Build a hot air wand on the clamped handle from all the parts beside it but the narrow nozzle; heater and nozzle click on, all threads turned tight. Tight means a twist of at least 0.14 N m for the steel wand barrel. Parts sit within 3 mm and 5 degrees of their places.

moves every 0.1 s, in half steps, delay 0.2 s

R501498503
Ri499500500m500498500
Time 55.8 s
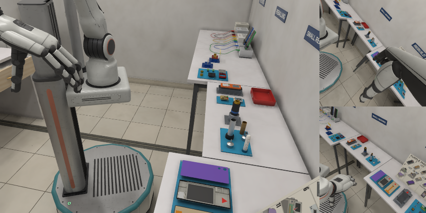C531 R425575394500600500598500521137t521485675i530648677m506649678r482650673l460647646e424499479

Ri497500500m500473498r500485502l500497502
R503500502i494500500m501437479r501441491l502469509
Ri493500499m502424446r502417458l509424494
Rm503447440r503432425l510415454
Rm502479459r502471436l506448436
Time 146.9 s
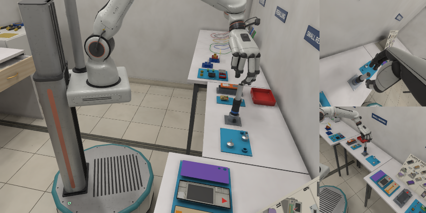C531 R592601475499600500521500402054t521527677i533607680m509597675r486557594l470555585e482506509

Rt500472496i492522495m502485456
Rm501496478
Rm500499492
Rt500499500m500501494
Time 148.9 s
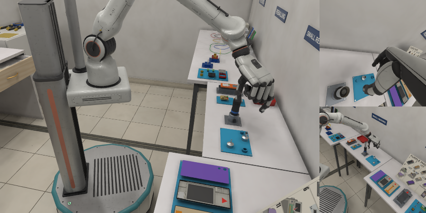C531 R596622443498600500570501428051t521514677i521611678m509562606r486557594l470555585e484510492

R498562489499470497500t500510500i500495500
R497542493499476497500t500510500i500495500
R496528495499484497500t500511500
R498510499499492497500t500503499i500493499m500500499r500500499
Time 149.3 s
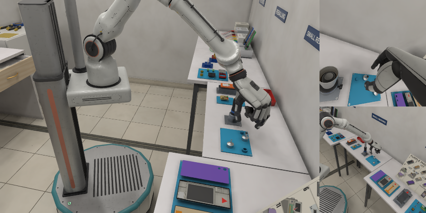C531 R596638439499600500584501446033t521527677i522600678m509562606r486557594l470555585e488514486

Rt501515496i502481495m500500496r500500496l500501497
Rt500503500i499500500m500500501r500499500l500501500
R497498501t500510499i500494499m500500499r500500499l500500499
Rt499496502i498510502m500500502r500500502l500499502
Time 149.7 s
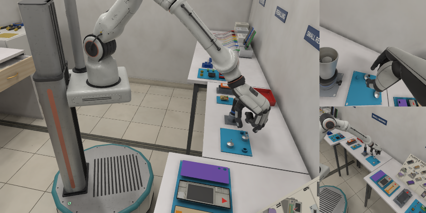C531 R596640439500600500587500451013t522540675i523586676m509562603r486557592l470556583e488515485

hold
hold
R494506498t500505500i500497500
R493514496t500506500i500496500
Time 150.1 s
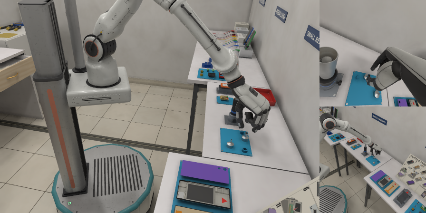C531 R596640439500600500587500450019t521538676i522595678m509562605r486557594l470555585e488515485

R493520496i500496500
R497524498t500504500i500496500
R497526501t500504500i500496500
R497524501t500504500i500496500
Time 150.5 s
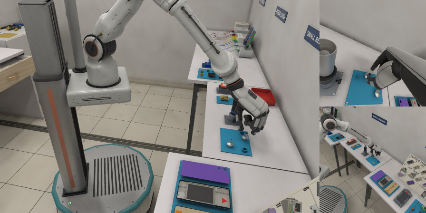C531 R595644438500600500587500450012t521543677i522592678m509561605r486557594l469555585e489517484

R497514501t500504500i500496500
R497506501t500504500i501496500
R499502502t500504500i501495500
Rt500504500i500496500
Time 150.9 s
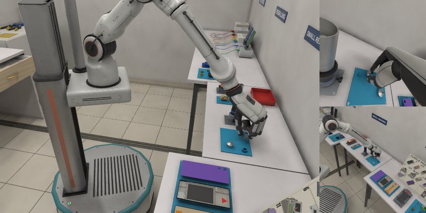C531 R595649438500600500587500450005t521548677i522586678m509562605r486557594l469555585e491518483

Rt500501500i499499500
Rt500505498i500495498m500500498r500500498l501501498
Rt501505498m500500496r500500496l501501497
Rt501507498i501494498m500500495r500500496l501501496
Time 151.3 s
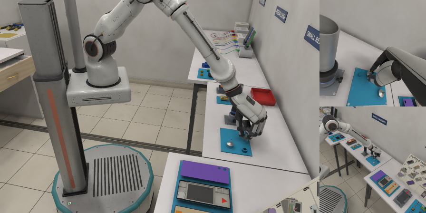C531 R595649438500600500587500450001t521550677i522584678m509562605r486557594l470555585e491518483

R497496501m500500495r500500496l500500496
R497488501m500500496r500501497l500501497
R497476501r500501497
R499458502
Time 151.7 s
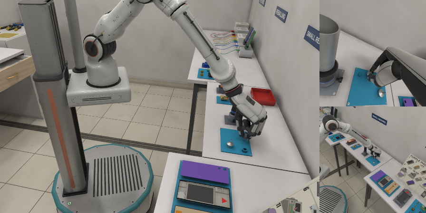C531 R595649438500600500587500450000t522552676i523582677m509562599r486557589l470556580e491518483

R498440506
R499422516
R499410528
R499404539
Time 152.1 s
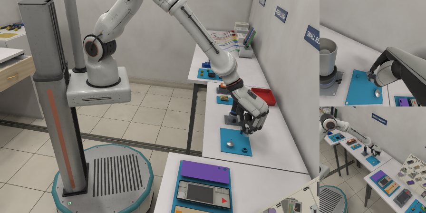C531 R595639439500600500587500450000t522552676i523582677m509562598r486558587l470557579e486513486

R497408546
R497410553
R496414559
R496416566
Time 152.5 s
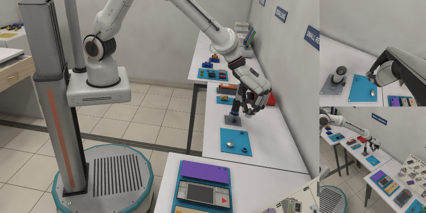C531 R595619447501600500587499450000t522552676i523582677m509562598r486558587l470557579e477505494

R494422569
R492426573
R489438573
R489456569502498501500
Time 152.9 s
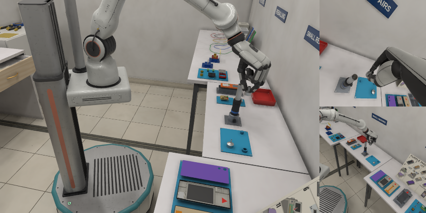C531 R594601462501600499587499450000t522552676i523582677m509562598r486558587l470557579e468500501

R490478557
R493502533
R496516517
R500516504
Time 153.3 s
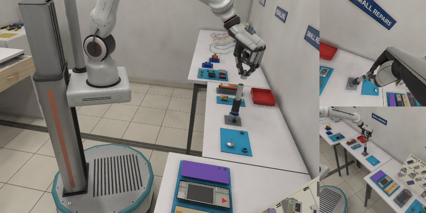C531 R592593475501600499587499451000t522552676i523582677m509562598r486558587l470557579e464498505

R497510501
R497506501
R498504499
hold
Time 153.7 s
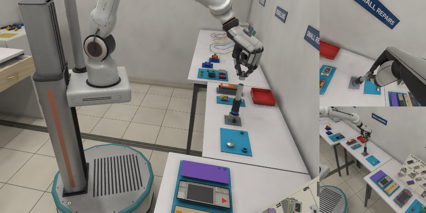C531 R592597476500600500587500451000t522552676i523582677m509562598r486558587l470557579e465498505

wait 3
R497498501
hold
hold
R498500496
R495502492498500499500
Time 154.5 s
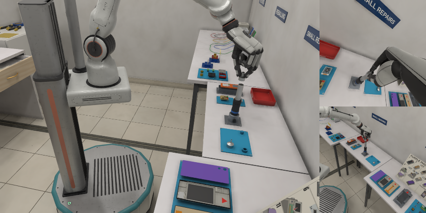C531 R592597476500600500587500451000t522552676i523582677m509562598r486558587l470557579e465498505

R496508491
R497512493
R498512496
R497510498
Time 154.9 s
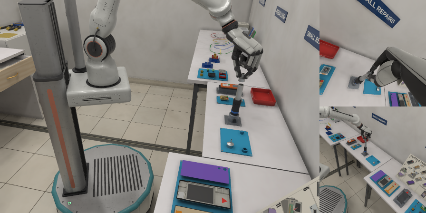C531 R592599475500600499587499451000t522552676i523582677m509562598r486558587l470557579e465498504

R498508499
R499508502
R497506501
R497504501
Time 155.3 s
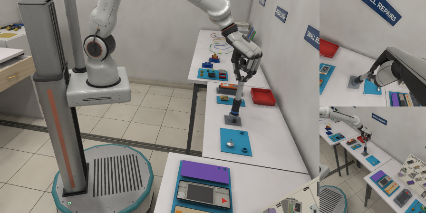C531 R592602474500600499587499451000t522552676i523582677m509562598r486558587l470557579e466498504

R497502501
R497502501
hold
hold
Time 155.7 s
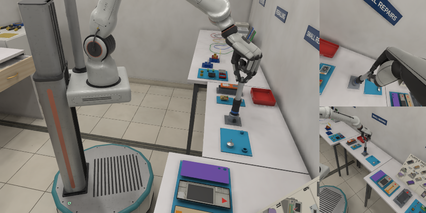C531 R592602474501600499587499451000t522552676i523582677m509562598r486558587l470557579e466499504

R497506501t500505499
R497510501
R497514501r499500501
R497518501500500500500m500500501l500499501
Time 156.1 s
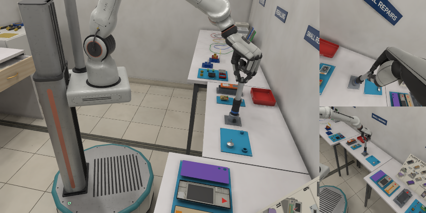C531 R592603474501600499587499451000t521552676i523582677m509562598r486558587l470557579e466499504

R497522501
R497528501
R496532500
R496530500
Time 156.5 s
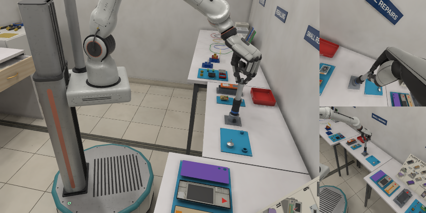C531 R592605474501600499587498451000t521553676i523582677m509562599r486558588l469556579e467499504

R497532501
R497536501
hold
R496534500
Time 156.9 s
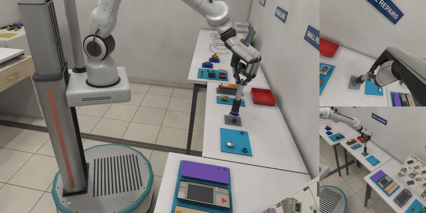C531 R592605474502600499587498451000t520553676i523582677m509562599r486558588l469556579e467499504

R496528500
R496520500
R498514499
R498506499
hold
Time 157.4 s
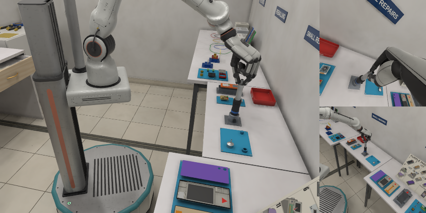C531 R592605474502600499587498451000t521553676i523582677m509562599r486558588l469556579e467499504

hold
R497502501
R497498501
R498496499
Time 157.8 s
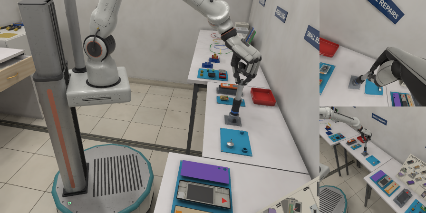C531 R592605474501600499587499451000t521553676i523582677m509562599r486558588l469556579e467499504

R498494499
hold
Ri501494499m500500499
Rt501506498i501493498r500501499l501501499
Rt501507498i501492498m500500498r500501498l501501498
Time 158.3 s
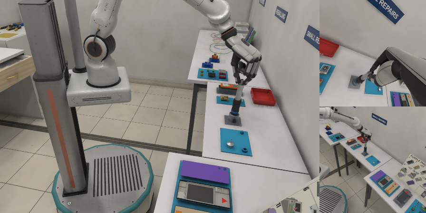C531 R592605474501600499587499451000t521553676i523582678m509562598r486558587l470557578e467499504

Rt501509497i501491497m500500497r500501497
Ri501491497r500501497l500500498
Rt501507498i501493498
R497496501500502500500t500502499i500498499m500500501r500500501l501500500
Rt500499500i500501500l500500501
Rt500499500i500501500
R497498501500498500500t500498500i500502500l500500501
